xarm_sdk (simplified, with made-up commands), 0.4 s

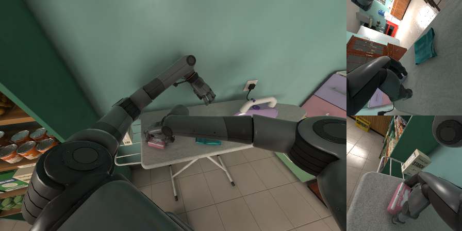R 357 300 901, 0 0 -100, -27 96 0, 88, tips 16 -5 123, 28 100 126, 6 100 125, -17 97 121. L 676 195 1006, 45 -20 -87, 38 92 -1, 40, tips 17 -19 124, 26 -75 125, 6 -75 125, -15 -75 121. Camera 119 45 1402, 61 40 -69, 55 -84 0
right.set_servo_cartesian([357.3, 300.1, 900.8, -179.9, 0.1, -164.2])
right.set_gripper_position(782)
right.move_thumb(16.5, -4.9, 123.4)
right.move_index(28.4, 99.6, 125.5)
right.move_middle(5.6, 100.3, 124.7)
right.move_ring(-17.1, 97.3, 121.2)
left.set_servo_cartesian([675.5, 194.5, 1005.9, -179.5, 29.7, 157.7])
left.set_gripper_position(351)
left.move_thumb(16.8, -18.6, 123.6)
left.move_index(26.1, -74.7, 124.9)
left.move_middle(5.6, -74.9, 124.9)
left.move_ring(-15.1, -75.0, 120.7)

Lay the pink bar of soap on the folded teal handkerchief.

right.set_servo_cartesian([362.9, 294.7, 936.3, -179.8, 0.1, -164.0])
right.set_gripper_position(652)
right.move_thumb(17.4, 6.0, 125.2)
right.move_index(28.5, 95.7, 126.2)
right.move_middle(5.6, 99.9, 124.7)
right.move_ring(-17.3, 97.9, 121.2)
left.set_servo_cartesian([675.6, 194.6, 1005.8, -179.5, 29.6, 157.7])
left.set_gripper_position(355)
left.move_thumb(16.9, -18.7, 123.6)
left.move_index(26.2, -75.0, 124.9)
left.move_ring(-14.7, -75.1, 120.6)
